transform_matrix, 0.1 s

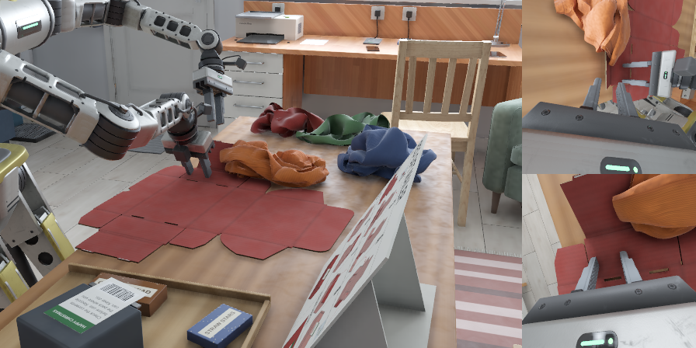R 399 210 18, 18 44 -88, 93 -37 0, 40. L 432 330 118, 11 -55 -83, -54 -73 42, 28. Base. Camera 579 -1168 534, -2 93 -35, 100 2 1
right matrix: 0.331 0.927 0.176 0.399 0.817 -0.375 0.439 0.210 0.473 -0.001 -0.881 0.018; gripper: 0.040
left matrix: 0.835 -0.540 0.106 0.432 -0.402 -0.729 -0.553 0.330 0.376 0.419 -0.826 0.118; gripper: 0.028
base: 0.000 0.000 0.000

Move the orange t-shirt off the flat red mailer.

right matrix: 0.334 0.926 0.173 0.399 0.820 -0.376 0.432 0.209 0.465 -0.002 -0.885 0.012
left matrix: 0.908 -0.395 0.144 0.430 -0.262 -0.800 -0.540 0.323 0.328 0.453 -0.829 0.115; gripper: 0.035
